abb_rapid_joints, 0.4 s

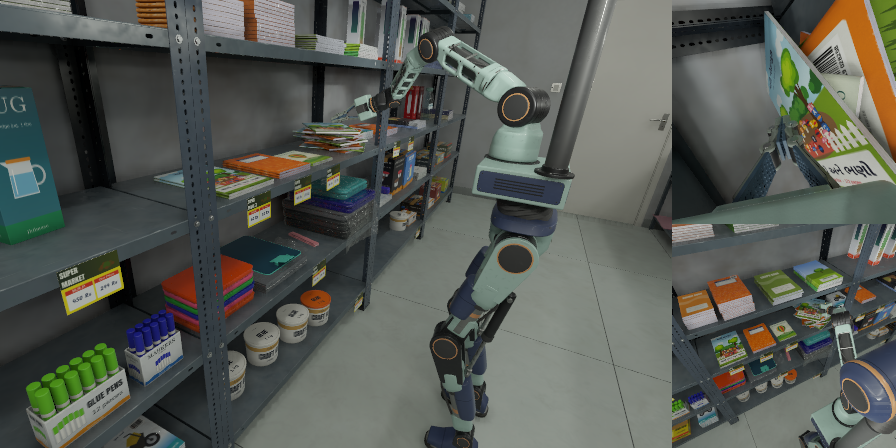R joints 19 59 -25 73 -63 -48 152, 797 -311 1072, 91 8 -40, -40 -4 -92, 0. Torso joints 429. Base. Camera -39 1193 1263, 44 -82 -38, -87 -49 5
MoveAbsJ [18.6,58.6,-25.0,73.2,-63.4,-47.6,151.5], vmax, fine, tool0;
g_MoveTo 0.0;
Set_torso [428.6];
Set_base [0.0,0.0,0.0];

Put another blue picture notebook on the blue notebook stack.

MoveAbsJ [18.1,60.2,-23.9,73.7,-62.5,-46.9,149.3], vmax, fine, tool0;
Set_base [-0.1,0.1,0.0];
